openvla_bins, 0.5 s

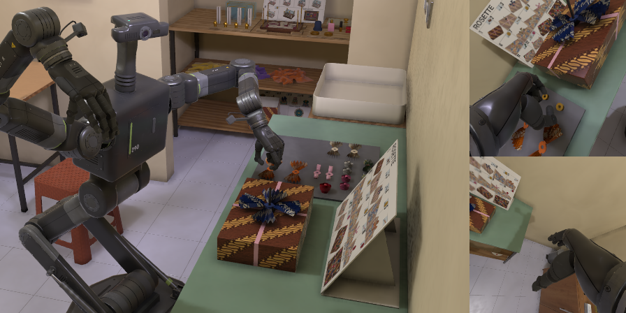R -297 -66 1220, -1 89 45, 87 23 -43, 96, tips 15 -12 123, 21 106 124, 4 106 125, -13 107 122, -28 104 102. L 106 38 1931, -1 90 44, -68 -33 65, 16, tips 17 -25 106, 17 -69 108, 7 -44 74, -10 -40 66, -22 -39 60. Base. Camera 977, 1 -89 -45

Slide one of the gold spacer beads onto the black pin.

128 128 128 128 128 128 255 128 128 128 128 128 128 128 128 128 128 128 128 128 128 128 128 144 138 128 124 126 42 128 128 128 128 128 128 128 128 128 128 128 128 128 128 128 128 128 128
